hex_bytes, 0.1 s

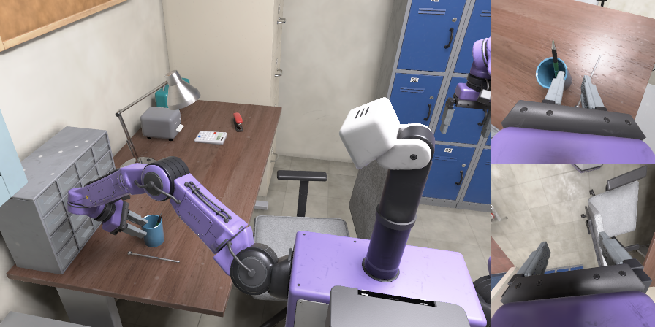R 593 488 913, 0 100 0, -98 0 20, 94. L -328 832 898, 63 73 25, 10 25 -96, 34. Camera 1670, 0 55 84, 100 0 0

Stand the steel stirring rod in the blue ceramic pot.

8008008008008008000007B183E85B7447AF821A38
